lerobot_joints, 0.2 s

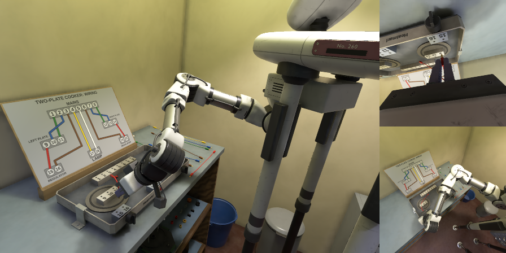R joints -48 105 -105 105 65 -95 124, 302 564 121, 59 34 -74, -49 87 1, 7. Torso joints 672. Base. Camera -231 710 539, 77 -53 -35, -53 -84 9
{"j1.pos": -47.7, "j2.pos": 105.4, "j3.pos": -104.8, "j4.pos": 105.1, "j5.pos": 65.1, "j6.pos": -94.9, "j7.pos": 124.0, "grip.pos": 7, "t1.pos": 671.6, "forward.pos": 0.0, "left.pos": 0.0, "turn_left.pos": 0.0}

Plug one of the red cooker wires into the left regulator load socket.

{"j1.pos": -51.0, "j2.pos": 103.3, "j3.pos": -107.8, "j4.pos": 103.8, "j5.pos": 61.9, "j6.pos": -95.4, "j7.pos": 126.2, "grip.pos": 0, "t1.pos": 671.0, "forward.pos": -0.2, "left.pos": 0.1, "turn_left.pos": 0.0}
